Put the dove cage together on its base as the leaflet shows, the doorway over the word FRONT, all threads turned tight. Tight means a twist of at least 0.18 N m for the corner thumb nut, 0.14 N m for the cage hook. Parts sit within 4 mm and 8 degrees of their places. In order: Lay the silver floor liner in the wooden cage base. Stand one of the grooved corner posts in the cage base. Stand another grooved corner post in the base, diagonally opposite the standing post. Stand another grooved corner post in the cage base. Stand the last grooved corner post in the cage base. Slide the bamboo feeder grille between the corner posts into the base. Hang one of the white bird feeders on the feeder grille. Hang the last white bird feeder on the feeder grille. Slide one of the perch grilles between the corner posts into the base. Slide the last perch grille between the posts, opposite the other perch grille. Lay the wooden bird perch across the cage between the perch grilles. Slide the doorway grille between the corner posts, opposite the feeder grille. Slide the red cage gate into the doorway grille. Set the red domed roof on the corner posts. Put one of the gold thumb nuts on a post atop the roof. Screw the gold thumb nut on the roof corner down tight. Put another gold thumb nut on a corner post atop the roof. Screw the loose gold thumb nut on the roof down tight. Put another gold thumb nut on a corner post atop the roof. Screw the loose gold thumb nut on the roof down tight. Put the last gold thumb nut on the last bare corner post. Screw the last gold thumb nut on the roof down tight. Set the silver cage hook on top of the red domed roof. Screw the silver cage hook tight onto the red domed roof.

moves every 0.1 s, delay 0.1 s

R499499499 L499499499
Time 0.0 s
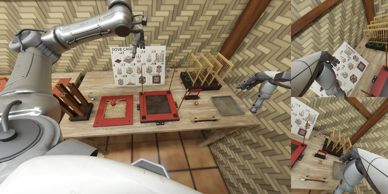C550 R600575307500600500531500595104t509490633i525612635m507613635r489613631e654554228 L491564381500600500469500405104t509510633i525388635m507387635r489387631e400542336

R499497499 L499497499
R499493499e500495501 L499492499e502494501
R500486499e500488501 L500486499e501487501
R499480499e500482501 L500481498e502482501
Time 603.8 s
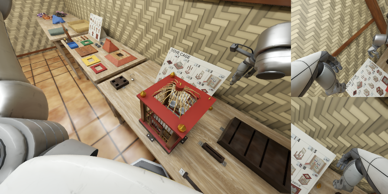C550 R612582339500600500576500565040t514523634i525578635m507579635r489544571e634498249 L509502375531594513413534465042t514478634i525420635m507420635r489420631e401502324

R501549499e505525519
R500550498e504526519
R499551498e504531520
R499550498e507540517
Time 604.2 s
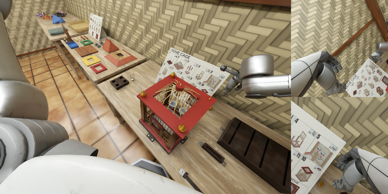C550 R614604339500600500576500565040t514523634i525578635m507579635r489544571e637509256 L509502375531594513413534465042t514478634i525420635m507420635r489420631e401502324

R499547499e507542515
R500543499e503534514
R499533499
R499522499
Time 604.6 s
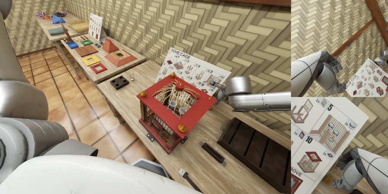C550 R614625339500600500576500565040t514523634i525578635m507579635r489544571e639524262 L509502375531594513413534465042t514478634i525420635m507420635r489420631e401502324

R499511499
hold
hold
hold
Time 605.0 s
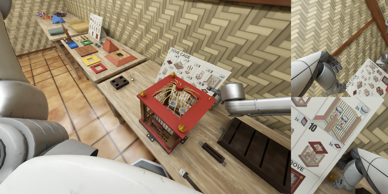C550 R614631339500600500576500565040t514523634i525578635m507579635r489544571e640529264 L509502375531594513413534465042t514478634i525420635m507420635r489420631e401502324

hold
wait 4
R500507499
R499516499
R499522499
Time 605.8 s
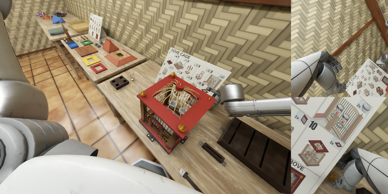C550 R614633339500600500576500565040t514523634i525578635m507579635r489544571e640530264 L509502375531594513413534465042t514478634i525420635m507420635r489420631e401502324

R500522500e498515508
R500517499e496511509
R499512499500500500500e497509507
R499506499
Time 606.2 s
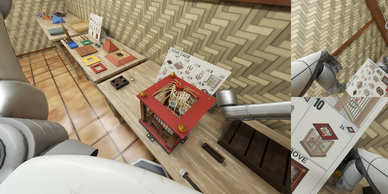C550 R614642339500600500576500565040t514523634i525578635m507579635r489544571e639536267 L509502375531594513413534465042t514478634i525420635m507420635r489420631e401503323

hold
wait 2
Rt501504500i500497500m500497500
Rt501505500i500496500m500495500
Ri500496500
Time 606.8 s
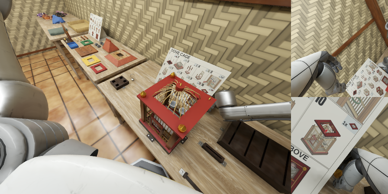C550 R614643339500600500576500565037t514524634i525577635m507577635r489544571e639537268 L509502375531594513413534465042t514478634i525420635m507420635r489420631e401502324

Rt501504500i500496500m500495500
Rt501504500i500496500m500495500
Ri500496500m500495500
Rt501504500i500496500m500495500
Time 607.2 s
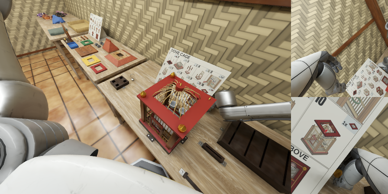C550 R614643339500600500576500565027t515528634i525572635m507570635r489544571e639537268 L509502375531594513413534465042t514478634i525420635m507420635r489420631e401502324

Rt501504500i500496500m500495500
Rt501505500i500495500m500495500
Rt500500499i500495500m500500499
Rt500500499i500495500
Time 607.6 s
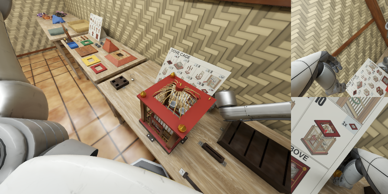C550 R614643339500600500576500565020t515530635i526566635m507566636r489544571e639537268 L509502375531594513413534465042t514478634i525420635m507420635r489420631e401502324

Rt500502500i500500499m500498500
Rt501510499i499498499m500495499r500500499
Rt502516496i499495498m500492497r500500497
Rt502520494i499492498m499491496
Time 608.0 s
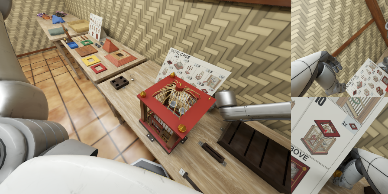C550 R614643339500600500576500565019t515531634i525565635m507566636r489544571e639537268 L509502375531594513413534465042t514478634i525420635m507420635r489420631e401502324

Rt502518495r500500497
Rt501517495r500500497
Rt501517495m500491496r500500497
Rt501517495r500500497
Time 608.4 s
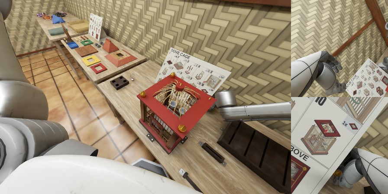C550 R614643339500600500576500565017t515532634i526564635m506566635r489544566e639537268 L509502375531594513413534465042t514478634i525420635m507420635r489420631e401502324

Rt501517495r500501497
Rt501517495r500501497
Rt501517495r500501497
Rt501517495r500501498
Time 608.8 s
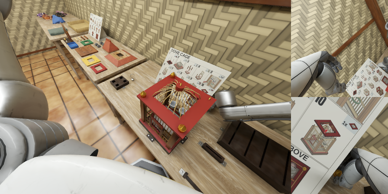C550 R614643339500600500576500565017t515532634i526564635m507566635r489545562e639537268 L509502375531594513413534465042t514478634i525420635m507420635r489420631e401502324

Rt501517495
Rt501517495r500502499
Rt501517495
Rt501517495
Rt501517495
Rt501517495
Rt501517495
Rt501517495m500490496
R500494499t501517495
R500483499t501517495
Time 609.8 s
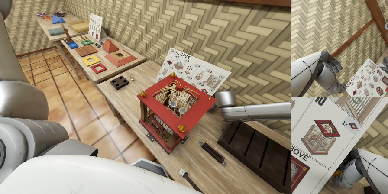C550 R614643339500600500576500565017t515532634i526564635m507566635r489547560e639537268 L509502375531594513413534465042t514478634i525420635m507420635r489420631e401502324

R499469500t501517495
R499458499t501517495m499490496e500472491
R500451499t501517495e499466488
R500448499t501517495e498467487
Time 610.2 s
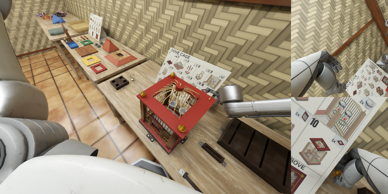C550 R613632339500600500576500565017t515532634i526564635m507566635r489547560e639529264 L509502375531594513413534465042t514478634i525420635m507420635r489420631e401502323

R499446499t501517495e498468485
R500445500t501517495e497469485
R500446500t501517495e496471485
R500446499t501517495e495472485
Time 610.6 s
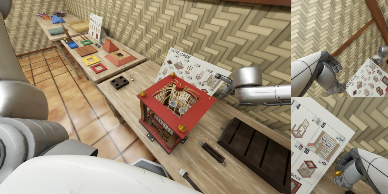C550 R614609339500600501576500565017t515532634i526564635m507566635r489547560e639515256 L509502375531594513413534465042t514478634i525420635m507420635r489420631e401502324

R498448499499499500500t501517495e495474485
R497450500499497500500t501517495e495478487
R495455502500494500500t501517495e495481488
R493460503500490500500t501517495
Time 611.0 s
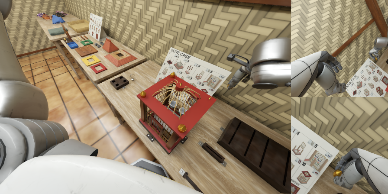C550 R613586339500600500574500567017t515532634i526564635m507566635r489547560e638504249 L509502375531594513413534465042t514478634i525420635m507420635r489420631e401502324

R489466504500486499500t501517495
R486471504500483499500t501517495
R483477506500479500500t501517495
R480483507500475501500t501517495
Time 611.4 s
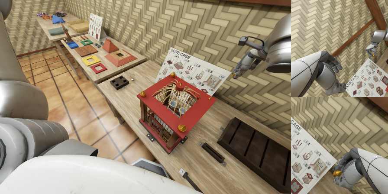C550 R609571341500600500559500581017t515532634i526564635m507566635r489547560e637499243 L509502375531594513413534465042t514478634i525420635m507420635r489420631e401502324

R478487508500472501500t501517495m499490495e499498499
R477489508500470500500t501517495e498497502
R476489509500469500500t501517495e498499505
R475490509501469501500t501517496e497500507
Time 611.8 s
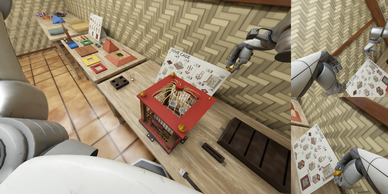C550 R599566345501600499522501598017t515532634i526564635m506565635r489547560e637497242 L509502375531594513413534465042t514478634i525420635m507420635r489420631e401502324

R476491509501470501500t501517496
R476490508500470501500t501517495
R476491508500470501500t501517495
R475491509500469501500t501517495
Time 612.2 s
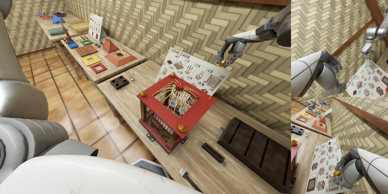C550 R589561349501600500476501597017t515532634i526564635m506565635r489547560e635497246 L509502375531594513413534465042t514478634i525420635m507420635r489420631e401502324

R475491509500469500500t501517495
R476491509500470500500t501517495
R477491508500471501500t501517495e491513531
R477491507500472501500t501517495e489513532
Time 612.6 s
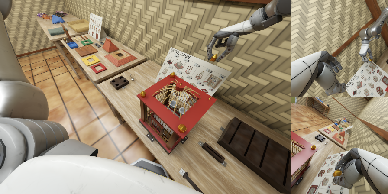C550 R578557353501600500435500576017t515532634i526564635m506565635r489547560e633500255 L509502375531594513413534465042t514478634i525420635m507420635r489420631e402502324

R481492506500476500500t501517495e489513530
R486494504499482500500t501517495e490511525
R492497502499489500500t501517495e492507517
R497499500t500517495
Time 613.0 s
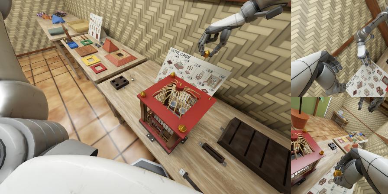C550 R570554356500600500412500548017t515532634i526564635m506565635r489547560e629505266 L509502375531594513413534465042t514478634i525420635m507420635r489420631e401502323

Rt500517495
Rt500517495
Rt500517495
R500499499t500517495 B496500496
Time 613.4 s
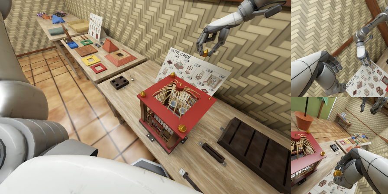C550 R569554357500600500411500545017t515532634i526564635m506565635r489547560e628505268 L509502375531594513413534465042t514478634i525420635m507420635r489420631e401502323

Rt500517495 B486501486
Rt500517495 B471504472
Rt500517495 B458506460
Rt500517495 B449507452
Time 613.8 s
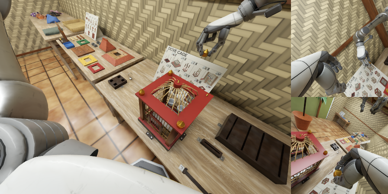C551 R569555356500600499411501545017t515532634i526564635m506565635r489547560e627505265 L509503374531594512413534464042t514478634i525420635m507420635r489420631e401502321

Rt500517495 B445507448
Rt500517495 B445507448
Rt500517495 B452506454
Rt500517495 B463505464
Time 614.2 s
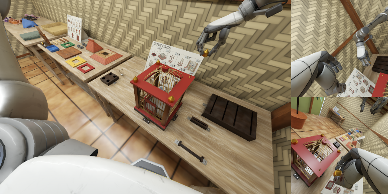C550 R569554357500600500411500545017t515532634i526564635m506565635r489547560e628505269 L509501374531594513413534465042t514478634i525420635m507420635r489420631e401502324

R499501503500500500500t500517495 B477503477
Rt500517495
Rt500517495
Rt500517495
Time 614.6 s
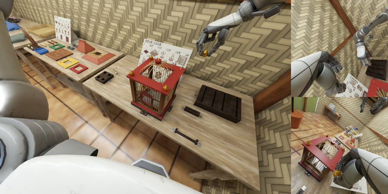C550 R570554358500600500411500545017t515532634i526564635m506565635r489547560e628506270 L510502376531594513413534465042t514478634i525420635m507420635r489420631e402503326

Rt500517495
Rt500517495
Rt500517495
Rt500517495
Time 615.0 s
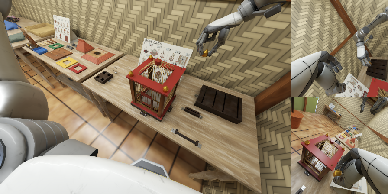C550 R569554356500600500411500545017t515532634i526564635m506565635r489547560e628505267 L509502375532594513413534465042t514478634i525420635m507420635r489420631e401502323

Rt500517495
Rt500517495
Rt500517495
R500495497t500517495
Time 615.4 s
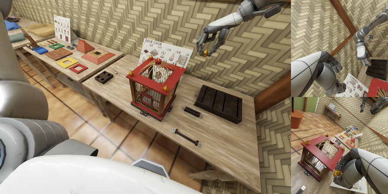C550 R569554357500600500411500545017t515532634i526564635m506565635r489547560e628505267 L509502375531594513413534465042t514478634i525420635m507420635r489420631e401502323

R500487497t499517495
R499481499500499500500t499517495
R496481501500494500500t499517495
R491487502500488500500t499517495
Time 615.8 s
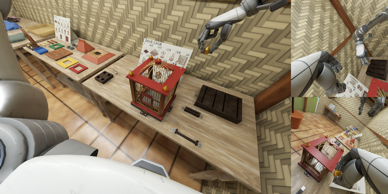C550 R569550357500600500411500545017t515532634i526564635m506565635r489547560e627504268 L509502375532594513413534465042t514478634i525420635m507420635r489420631e401502324

R486501504500481500500t499517495
R483514506500475500500t499517495e481517532
R481518507500472500500t499517495e476519536
R480518506500472500500t499517495e473520536
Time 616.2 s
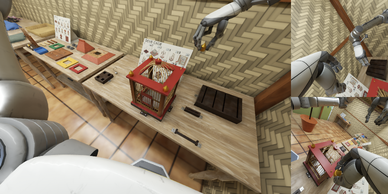C550 R564550359500600500402500519017t515532634i526564635m506565635r489547560e622508277 L509502375531594513413534465042t514478634i525420635m507420635r489420631e401502324

R481517505500473500500t499517495e470519536
R481517505500473500500t499517495e467519534
R481518505500473499500t499517495e464520532
R484520504500475499500t499517495e465519528
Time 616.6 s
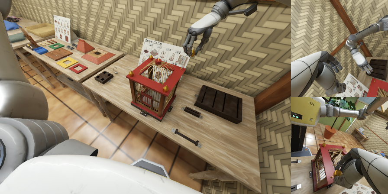C550 R555558362499600500403499477017t515532634i526564635m506565635r489547560e610516291 L509502375531594513413534465042t514478634i525420635m507420635r489420631e401502323

R489524503500483500500t499517495e475517520
R494527501500491500500t499517495
R498524499500496499500t499517495
R501517498t499517495
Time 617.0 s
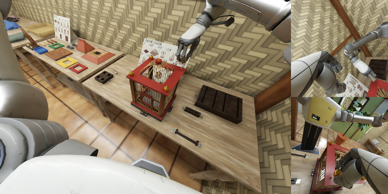C550 R550568364499600500413499451017t515532634i526564635m506565635r489547560e601523299 L509502375532594513413534465042t514478634i525420635m507420635r489420631e402502323

R500508497t499517495
R500501498t499517495
Rt499517495
Rt499517495
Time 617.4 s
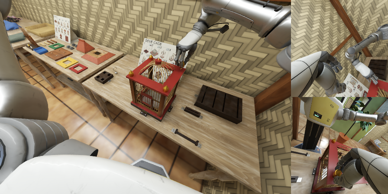C550 R550573364500600500413500450017t515532634i526564635m506565635r489547560e601526299 L509502374532594513413534465042t514478634i525420635m507420635r489420631e401502323

Rt499517495
Rt499517495
Rt499517494
Rt499517494
Rt499517495
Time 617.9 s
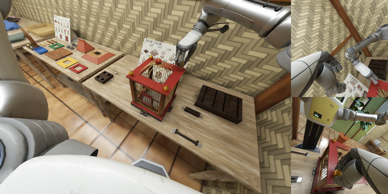C550 R550573364500600500413500451017t515532634i526564635m506565635r489547560e601526299 L509502375532594513413534465042t514478634i525420635m507420635r489420631e401502323

Rt498517495m500491496
Rt498517495
Rt498517495
Rt498517495
Rt498517495
R501499497t498517495
Rt498517495
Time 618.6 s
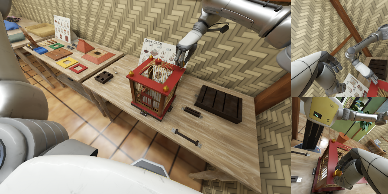C550 R550573364500600500413500451017t515531634i526564635m507565635r489547560e601526299 L509502375532594513413534465042t514478634i525420635m507420635r489420631e402502323

Rt498517495
Rt498517495
Rt498517495
Rt498517495i498493497
R501501498t498517495
R502503498t498517495
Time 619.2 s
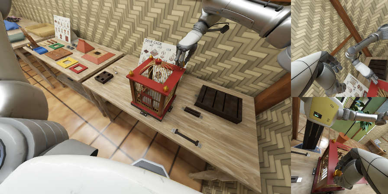C550 R550573364500600500413500451017t515531634i526564635m507565635r489547560e602526299 L509502375532594513413534465042t514478634i525420635m507420635r489420631e402502323

R502504498t498517495
R502504498t498517495i499493498
R501505498t498517495
R501505498t498517495
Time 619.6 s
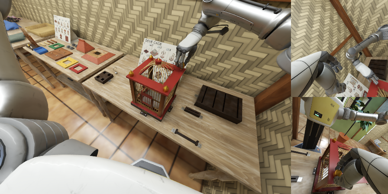C550 R550575364500600500413500451017t515531634i525564635m507565635r489547560e602527299 L509502375532594513413534465042t514478634i525420635m507420635r489420631e402502323

R500504498t498517495
R500504498t498517495
R500504498t498517495
Rt498517495
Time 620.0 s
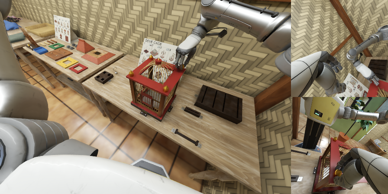C550 R550577363500600500413500451017t515531634i526564635m507565635r489547560e603528299 L509502375532594513413534465042t514478634i525420635m507420635r489420631e402502323

Rt498517495
Rt498517495
Rt498517495
R501500498500503500500t499523493i498491497m500488495e499499501
R501500498500511500500t499525491i498489496m499487494e507497496
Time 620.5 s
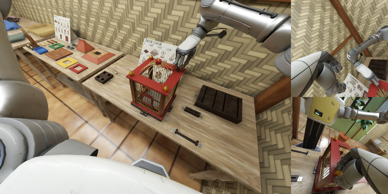C550 R550578364500600500413500451017t515531634i526564635m507565635r489547560e603528299 L509502375532594513413534465042t514478634i525420635m507420635r489420631e402502323

R500499499500523500500t499526491m499487494
R500499499500538500500t499525491e530489478
R500499499501548501500t499525491
R501499498501551501500t499525492e529470467
